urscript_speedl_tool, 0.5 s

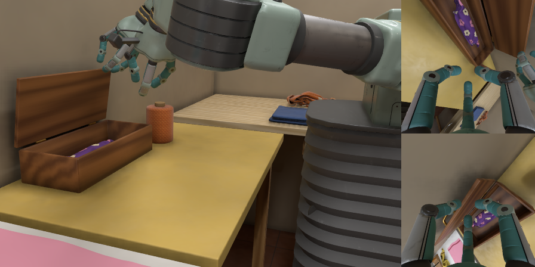R -246 76 1013, -66 75 9, 71 66 -24, 31, tips 0 -23 147, 20 12 146, -20 12 146. L -120 99 823, -31 80 51, -82 -50 29, 30, tips 0 23 147, 20 -12 147, -20 -12 147. Base. Camera 316, 1 25 97, 100 -3 0

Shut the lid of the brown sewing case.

speedl(in_tool([0.006, 0.021, 0.036, 0.00, 0.00, 0.00]), a=5) # right
rq_move(130) # right
set_thumb([0.000, -0.038, 0.001]) # right
set_index([0.034, 0.019, 0.000]) # right
set_middle([-0.034, 0.019, 0.000]) # right
speedl(in_tool([0.000, 0.000, 0.000, 0.00, 0.00, 0.00]), a=5) # left
rq_move(201) # left
set_thumb([0.000, 0.000, 0.000]) # left
set_index([0.000, 0.000, 0.000]) # left
set_middle([0.000, 0.000, 0.000]) # left
set_base([0.000, 0.000, 0.000])
